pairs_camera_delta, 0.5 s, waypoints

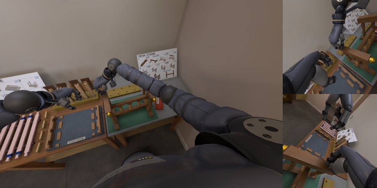R -244 -6 658, -5 58 82, -98 14 -16, 0, tips 14 47 122, 23 46 124, 6 48 124, -10 43 56, -22 42 51. L -336 47 530, 0 56 83, -5 83 -56, 38, tips 15 -20 124, 24 -73 125, 7 -73 125, -10 -40 66, -21 -39 59. Base. Head -18 55. Camera 809, 0 -58 -82

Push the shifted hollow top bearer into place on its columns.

R: position x=+5 y=+11 z=+17 rotation rx=-0.1 ry=+1.1 rz=-0.7 grip=+1 thumb thumb_x=+6 thumb_y=+33 thumb_z=-22 index index_x=-5 index_y=-15 index_z=-8 middle middle_x=-1 middle_y=-16 middle_z=-11 ring ring_x=+0 ring_y=+0 ring_z=+0 little little_x=+0 little_y=+0 little_z=+0 | L: position x=-2 y=-2 z=+3 rotation rx=-0.2 ry=+0.1 rz=-0.1 grip=-1 thumb thumb_x=+0 thumb_y=+0 thumb_z=+0 index index_x=+0 index_y=+0 index_z=+0 middle middle_x=+0 middle_y=+0 middle_z=+0 ring ring_x=+0 ring_y=+0 ring_z=+0 little little_x=-1 little_y=+0 little_z=+0 | base forward=+0 left=+0 turn_left=+0.0 | head pan=+0.1 tilt=+0.0
